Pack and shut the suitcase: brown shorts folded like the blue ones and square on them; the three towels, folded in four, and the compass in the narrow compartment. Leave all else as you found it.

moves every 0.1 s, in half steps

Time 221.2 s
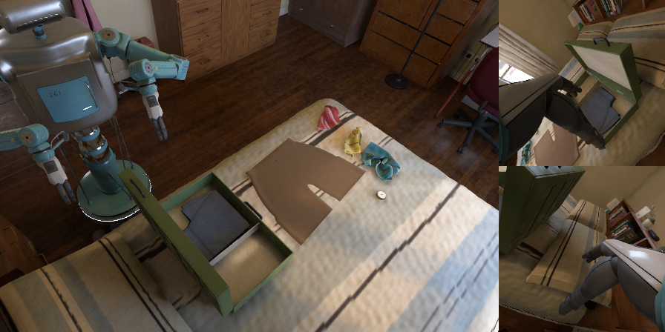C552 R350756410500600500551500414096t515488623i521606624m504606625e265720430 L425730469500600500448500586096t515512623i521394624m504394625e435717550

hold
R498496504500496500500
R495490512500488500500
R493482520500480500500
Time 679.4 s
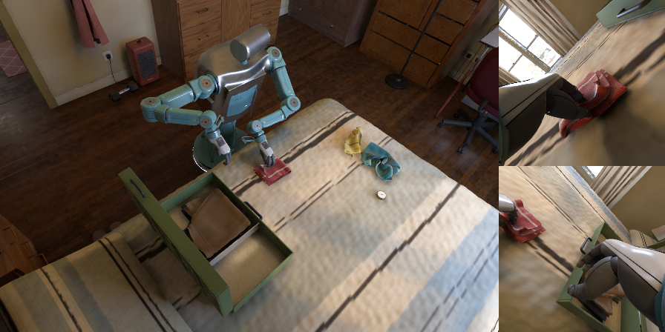C552 R489805495495600506566507425042t515518624i521575626m504575625e404762529 L551848524515597483436523573006t515459625i521439626m504436626e582805599

L500504500t502480491i499517494m500509497
hold
hold
hold
hold
L500506500
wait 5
L500504502
hold
L500506500
hold
hold
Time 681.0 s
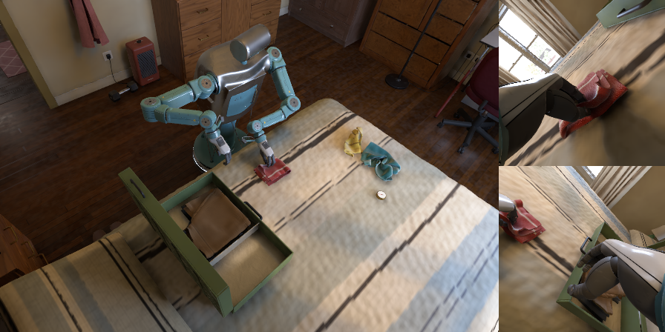C552 R489805495495600506566507425042t515518624i521575626m504575625e404762529 L551848524515597483436523573003t515457624i522440626m504439625e582805599

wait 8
L500496498500500500500
L502490498498500498500
L502482496496500496500
L504476494494500496500
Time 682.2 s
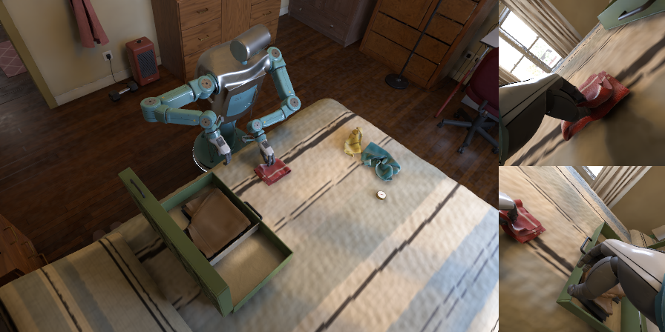C552 R489805495495600506566507425042t515518624i521575626m504575625e404762529 L551846523517597481436525573002t515457624i522441626m504440625e582804599

L504470494494500496500
L506468494494498496500
L504468494494498496500
L502470494494500494500
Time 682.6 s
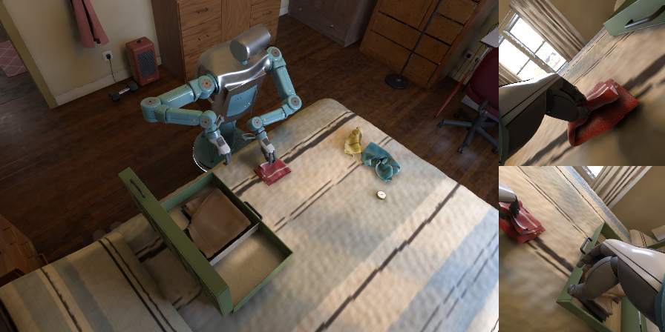C552 R489805495495600506566507425042t515518624i521575626m504575625e404762529 L552841522519596478437529571002t515457624i522441626m504440625e583802598

L502476496494500496500
L502482496496500498500
L502490498498500498500
hold
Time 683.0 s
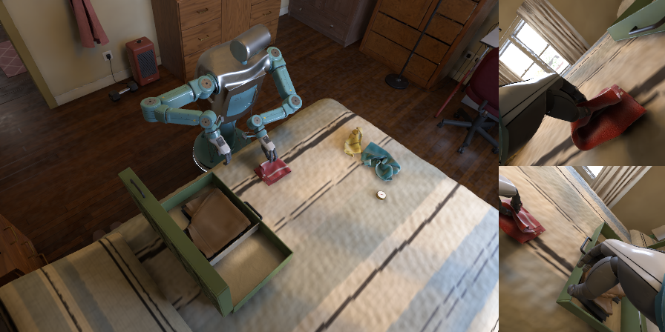C552 R489805495495600506566507425042t515518624i521575626m504575625e404762529 L553836521522594475437533570002t515457624i522440626m504440625e583801597

L500500500
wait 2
L498506502502500502500
L496510506e502498500
L494516510504500504500
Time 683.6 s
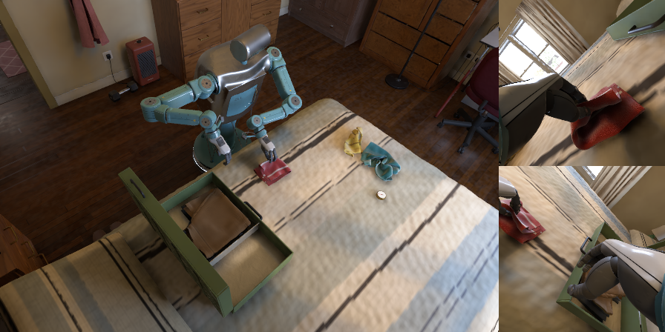C552 R489805495495600506566507425042t515518624i521575626m504575625e404762529 L552837521522595475437533571002t515457624i522440626m504440625e583801597

L491518512506500504500
L489522511506500504500
L489522511506500504500
L489522513506500506500
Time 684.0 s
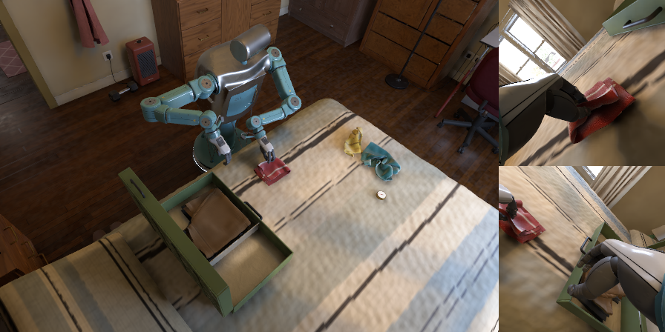C552 R489805495495600506566507425042t515518624i521575626m504575625e404762529 L550841524519596479436528572002t515457624i522441626m504440625e583803598

L489520513506500506500
L492518510506500504500
L494514508
L498506504502500502500
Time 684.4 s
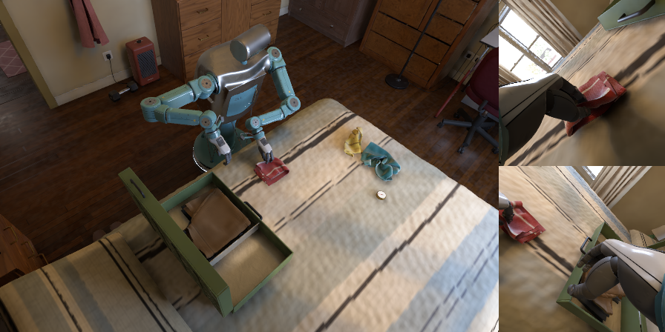C552 R489805495495600506566507425042t515518624i521575626m504575625e404762529 L548845526515597483435523573002t515457624i522441626m504440625e582805599

L500502502
hold
hold
L500498500t502483493i499514495
L500496500t501494497i499506497m500499499
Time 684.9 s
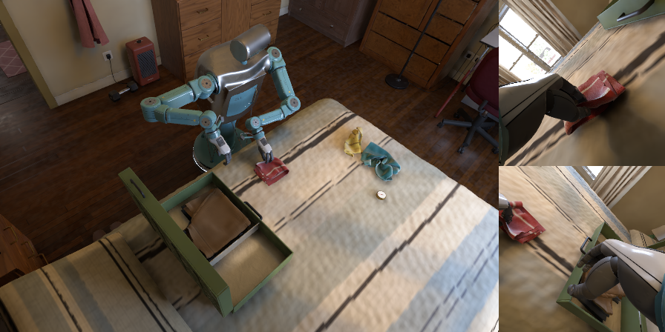C552 R489805495495600506566507425042t515518624i521575626m504575625e404762529 L548845527515597483435523573002t516457624i522441626m504440625e582805599

L500494498t500514501i499490500m500487501
L502494498t500523501i499483500m500484501
L502496498t500531500i500479500m500485500
L504498496t500521499m500489499
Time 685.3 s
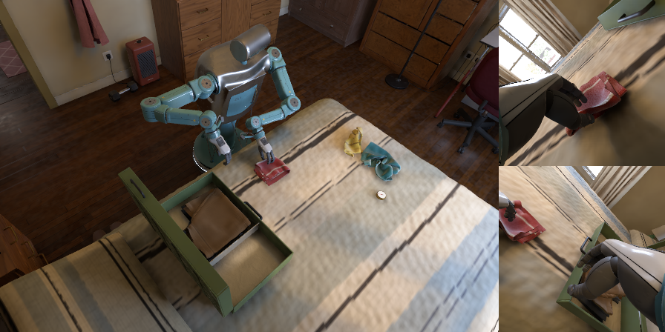C552 R489805495495600506566507425042t515518624i521575626m504575625e404762529 L549844526515597483435523573037t516478625i521425626m504425626e582805599

L504498494t500510499
L504500494
L504500496
L504500496
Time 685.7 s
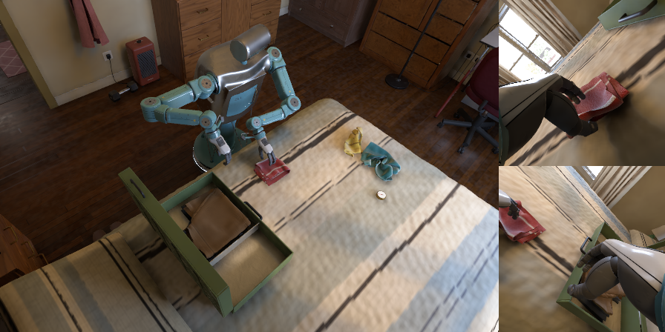C552 R489805495495600506566507425042t515518624i521575626m504575625e404762529 L549844525515597483435523573054t515488624i521418626m504419625e582804599

L504500496
L502500496
L502500496
hold
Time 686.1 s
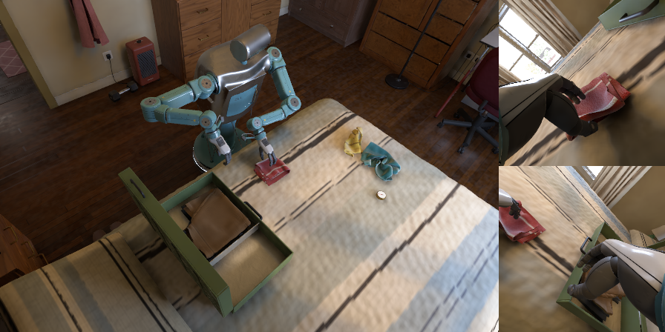C552 R489805495495600506566507425042t515518624i521575626m504575625e404762529 L550844524515597483435523573054t515488624i521418626m504419625e583804599

hold
hold
L502504500
L502506498
L502510498502500502500
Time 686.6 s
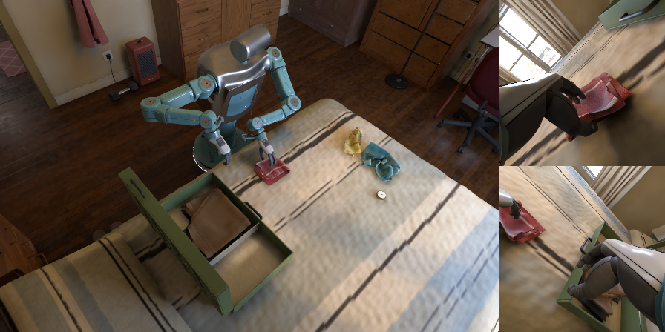C552 R489805495495600506566507425042t515518624i521575626m504575625e404762529 L551844524515597483435523573054t515488624i521418626m504419625e583804599

L500512498
L500512500502502502500
L500512500
L502512498502500500500
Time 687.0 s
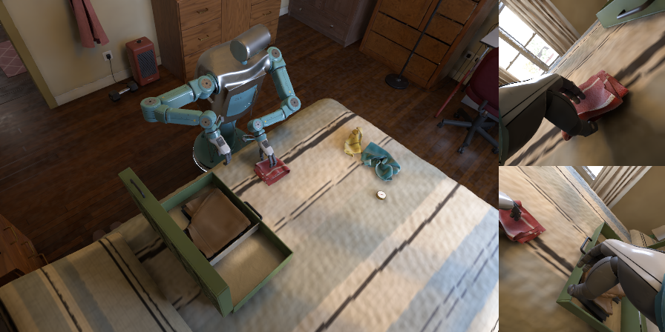C552 R489805495495600506566507425042t515518624i521575626m504575625e404762529 L550847524513598484436521574054t515488624i521418626m504419625e582805600

L502514498502500500500e500498498
L500510498502500502500
L502508500m500500501
hold
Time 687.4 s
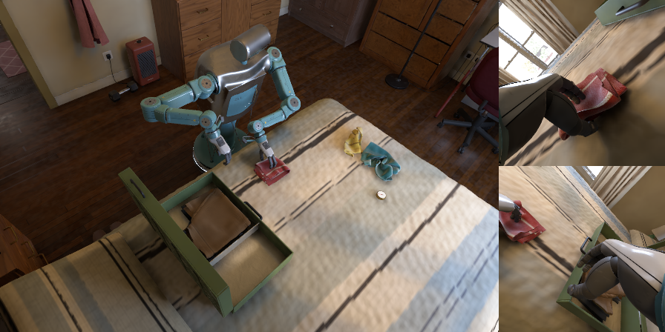C552 R489805495495600506566507425042t515518624i521575626m504575625e404762529 L551849524513598485435519574054t515487624i521419625m504419625e582805599

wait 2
L500506500500500498500t500495500i500505500m500505500
L500506500498500496500
L500506500496500496500i500505500m500505500
L500506502496500498500t500496500i500505500m500506500
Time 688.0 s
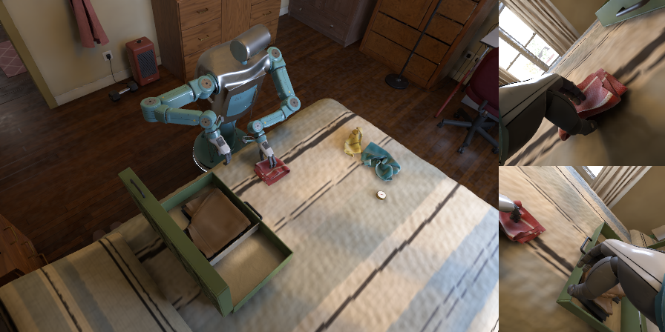C552 R489805495495600506566507425042t515518624i521575626m504575625e404762529 L551849524514598484436521574048t515485624i521421626m504422626e582805599

L500506502496500496500t500496500i500505500
L500506502494500494500i500505500m500506500
L500508502492500494500t500496501i500506500m500506500
L500508502492500494500t500496500i500506499m500506499
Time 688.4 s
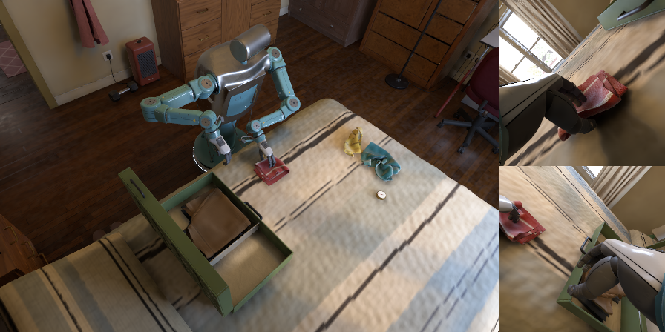C552 R489805495495600506566507425042t515518624i521575626m504575625e404762529 L550848524517596479437527573039t515481624i521427626m504427626e582806600

L500510502492500492500t500496500i500506499m500507499
L500510500491500490500t500495500i500506500m500507499e492514506
L500510502489500489500i500504500e490520509
L500510502489500489500t500497500i500504500m500505500e489522511
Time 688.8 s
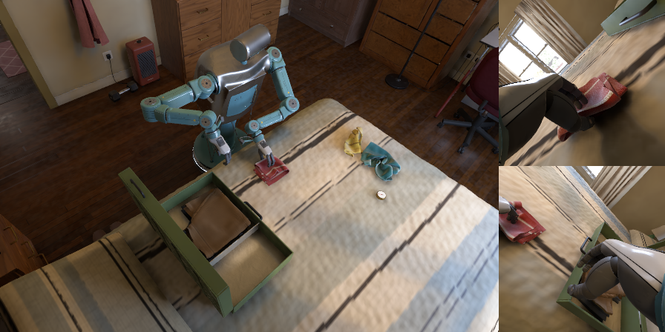C552 R489805495495600506566507425042t515518624i521575626m504575625e404762529 L550848524523594473439535571027t515476624i521433625m504433625e581808601

L502510502491498490500t500497500i500505500m500505500e490520509
L502512502491498490500t500497500m500506500e488520509
L502510500491500490500i500505500m501506499e489518511
L502510500492500492500t500498501i500506500m501507499e491518512
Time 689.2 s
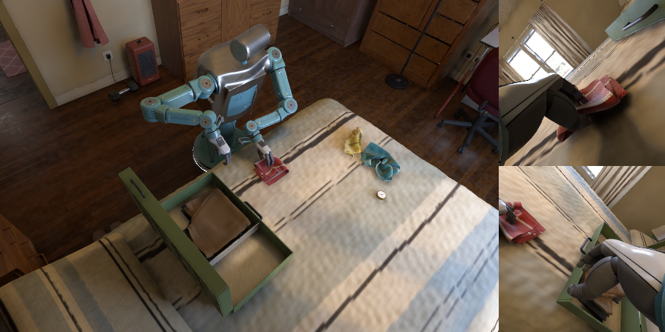C552 R489805495495600505566507425042t515518624i521575626m504575625e404762529 L550849524529590467441544568019t515471624i521438626m504437626e579812603

Lt500498501i500506500m500507499e492516510
Lt500498501i500506500
Lt500497500i500507499m500507499e494514510
Lt499496500i500508499m500503499
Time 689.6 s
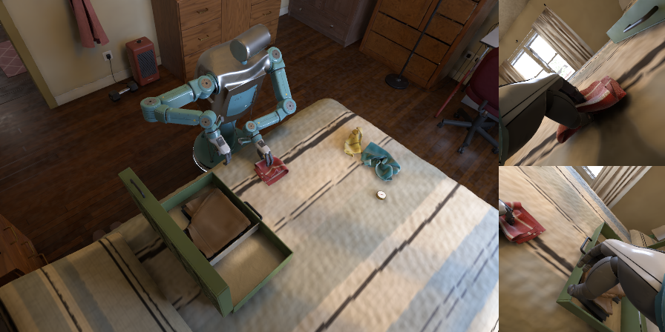C552 R489805495495600506566507425042t515518624i521575626m504575625e404762529 L550849524530589465442546567012t516469624i521442626m504441627e578814604

Lt499495500i500508499
Lt500497499i499506498m500505498
L502510502t500489497i499510496m501509497
Lt501482494i498515494m501511496
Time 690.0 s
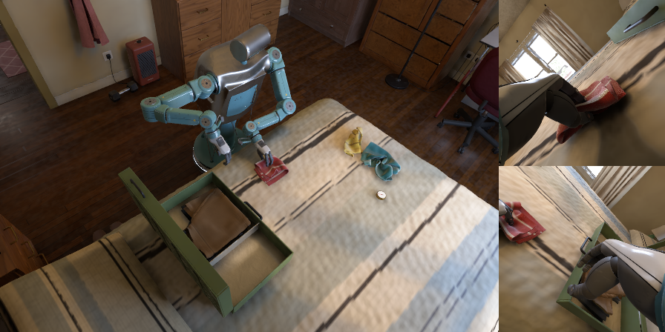C552 R489805495495600506566507425042t515518624i521575626m504575625e404762529 L550849524531588465442547567009t516467624i521444627m504442627e577815604

Lt501480493i498516493m501511495
hold
Lm500510496
hold
L502506502
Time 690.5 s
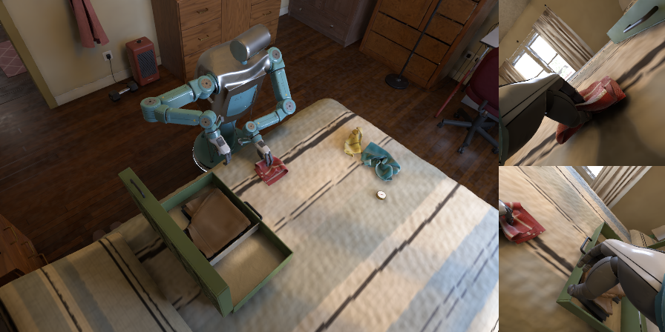C552 R489805495495600506566507425042t515518624i521575626m504575625e404762529 L550849524531588464442547567006t515465624i519445626m504444626e577815604

L504502502
L504496502
L504488500500498500500
L504480500i501515494
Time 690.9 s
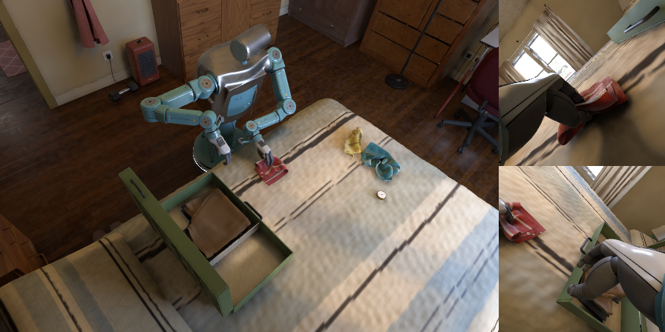C552 R489805495495600506566507425042t515518624i521575626m504575625e404762529 L551847524531588465442547566005t515465624i519445626m503445626e578814604

L502474498
L502474498
L502474498
L502474498
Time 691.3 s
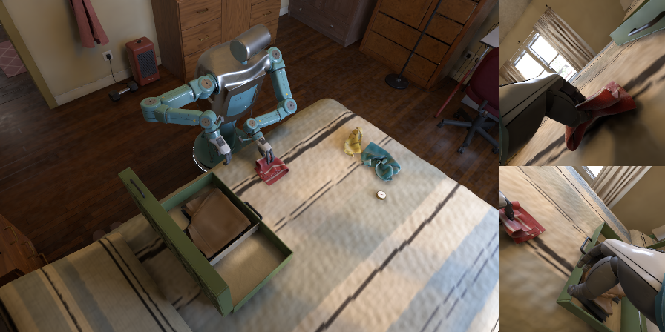C552 R489805495495600506566507425042t515518624i521575626m504575625e404762529 L551842523531588465441547566005t516465624i522446626m503445626e579813603

L502478498
L500484498500500498500
hold
hold
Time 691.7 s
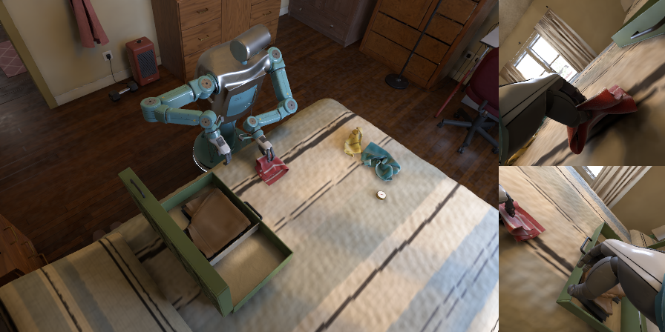C552 R489805495495600506566507425042t515518624i521575626m504575625e404762529 L551839523532588465442547566005t516465624i522446626m503445626e579812603

hold
hold
L504490496
L508478494
L512466493502502502500
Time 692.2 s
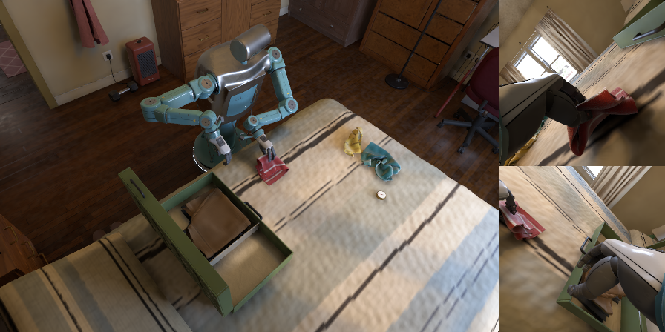C552 R489805495495600506566507425042t515518624i521575626m504575625e404762529 L552836522532588465442547566005t516465624i522446626m503445626e580811602

L514458491
L517456489502502502500e523466487
L517456489e527454481
L519456489502502502500e527448481
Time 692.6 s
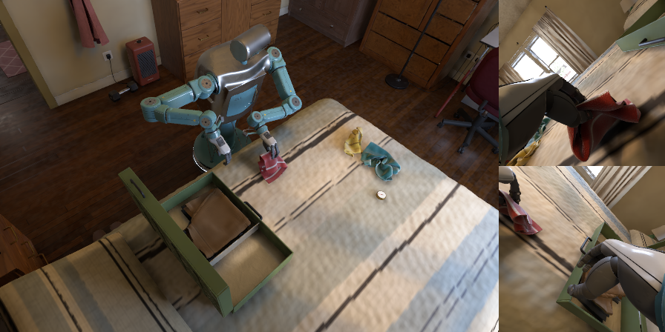C552 R489805495495600506566507425042t515518624i521575626m504575625e404762529 L556826520530589466442545568005t516465624i522446626m503445626e584804600

L517454489502502502500e527448485
L517454489502504502500e527448487
L516456491e527450489
L520456497502506500500e530460499
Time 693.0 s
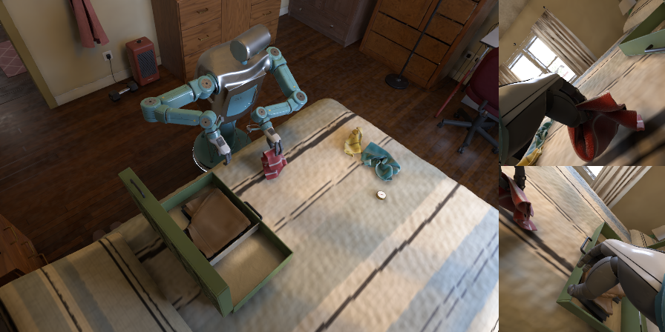C552 R489805495495600506566507425042t515518624i521575626m504575625e404762529 L560817518528590466443544570005t516465624i522446626m503445626e589793597

L522456505502510500500e535470512
L524456509500514502500m501508496
L524458507500512502500
L524458507502512500500
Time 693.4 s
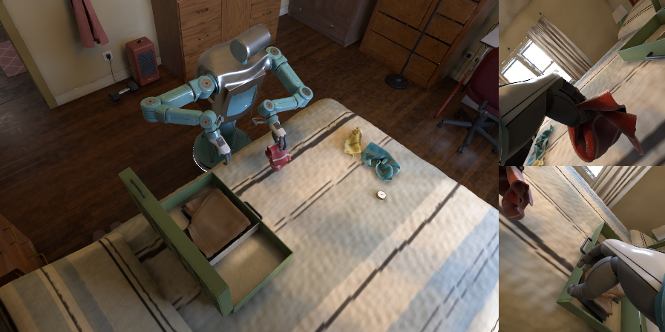C552 R489805495495600506566507425042t515518624i521575626m504575625e404762529 L564808519524590464449543575004t517465624i522446626m504445626e597788600

L524456507502512500500
L524456507500512500500
L522458507500512500500
L522458507502512500500e531472520
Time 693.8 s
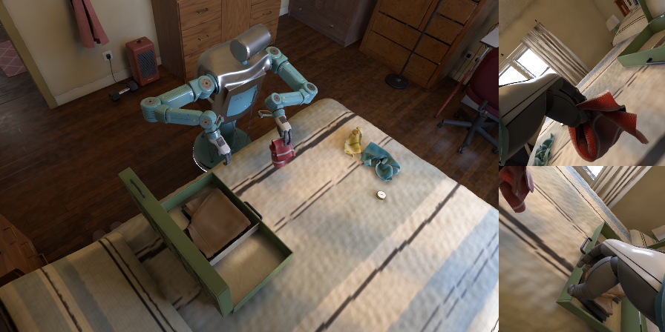C552 R489805495495600506566507425042t515518624i521575626m504575625e404762529 L569798521520591463456542579004t517465624i522446626m504446626e603784603

L524458507502512502500e529474521
L524456507500512502500e523486521
L524456507500514500500e521490519
L524458507502512500500
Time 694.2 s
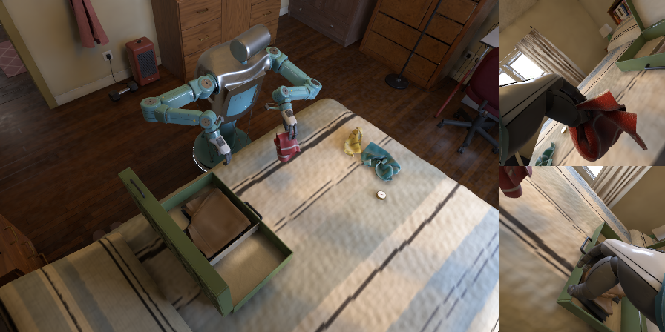C552 R489805495495600506566507425042t515518624i521575626m504575625e404762529 L574789522516591462464541584004t517465624i522446626m504446626e608780608

R500500500 L522458507502512500500
L518464507500510500500
L514474505500508500500
L508486502
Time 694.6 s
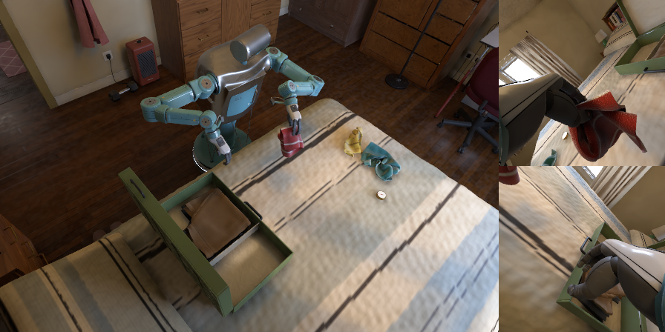C552 R489805495495600506566507425042t515518624i521575626m504575625e404762529 L577783524514591462469541586004t518465624i522446626m504446626e612777611

hold
hold
hold
hold
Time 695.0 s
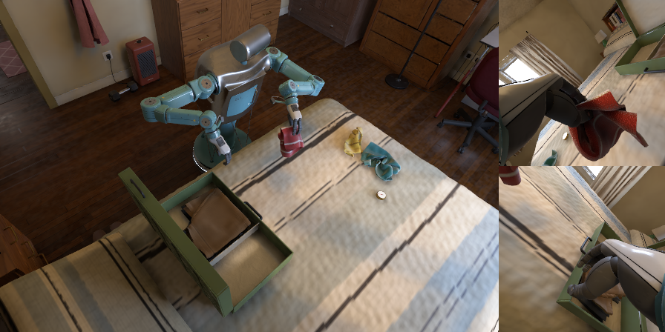C552 R489805495495600506566507425042t515518624i521575626m504575625e404762529 L577782524514591462469541586004t518465624i522446626m504446626e612776611

hold
hold
hold
hold
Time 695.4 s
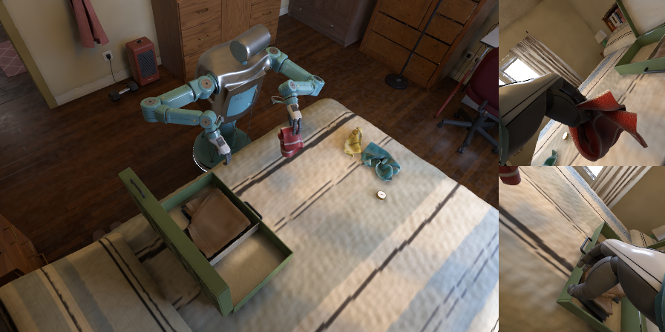C552 R489805495495600506566507425042t515518624i521575626m504575625e404762529 L577783524514591462469541586004t518465624i522446626m504446626e612776611

hold
hold
hold
hold
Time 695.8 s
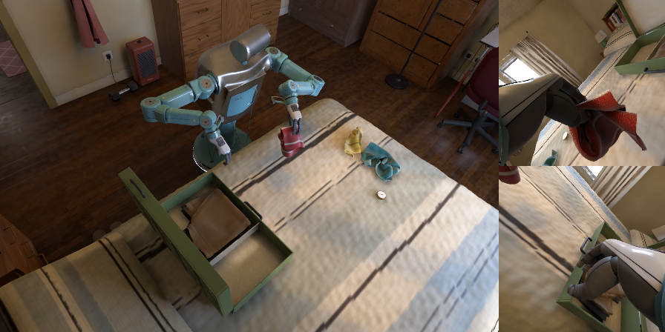C552 R489805495495600506566507425042t515518624i521575626m504575625e404762529 L577783524514591462469541586004t518465624i522446626m504446626e612776611

hold
hold
hold
hold
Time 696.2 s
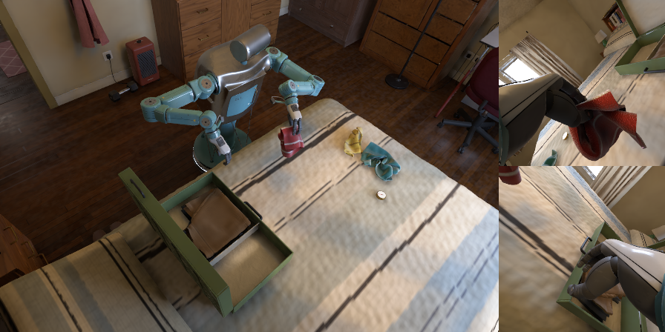C552 R489805495495600506566507425042t515518624i521575626m504575625e404762529 L577783524514591462469541586004t518465624i522446626m504446626e612776611

hold
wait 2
L502500500
L504500502
L504500504 B500498499
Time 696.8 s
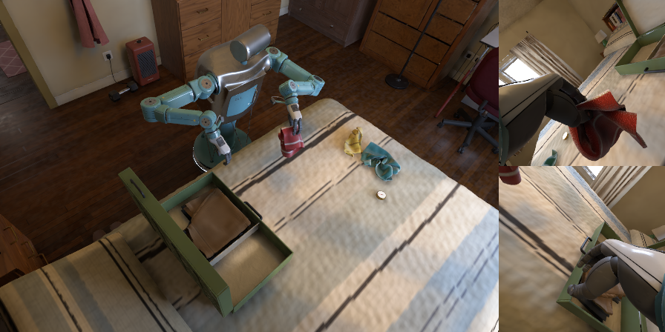C552 R489805495495600506566507425042t515518624i521575626m504575625e404762529 L578783524514591462469541586004t518465624i522446626m504446626e612776611

L506500508 B501497498
L508500508 B501496497
L511500511500498500500 B501496497
L513500515 B501495497
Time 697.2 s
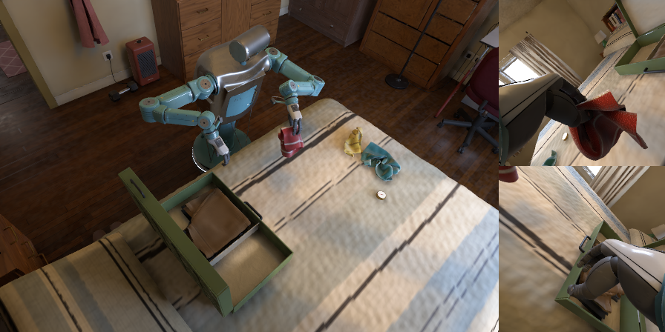C552 R487805494495600506565507425042t515518624i521575626m504575625e402762528 L578783524514591461470541586004t518465624i522446626m504446626e612777611

L515500517500498500500 B501494496
L517500517 B501493495
L519500519500498500500 B501492495
L521500523500498500500 B502491494
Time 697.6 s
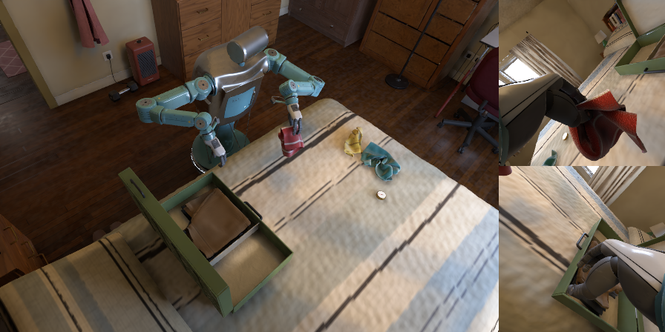C552 R483805492495600506564507424042t515518624i521575626m504575625e399762527 L578782524514591461470541586004t518465624i522446626m504446626e612777611

L525500525502496500500 B502490493
L525500525e517494529 B502490493
L527500527500496500500 B502489493
L528498531 B502488493
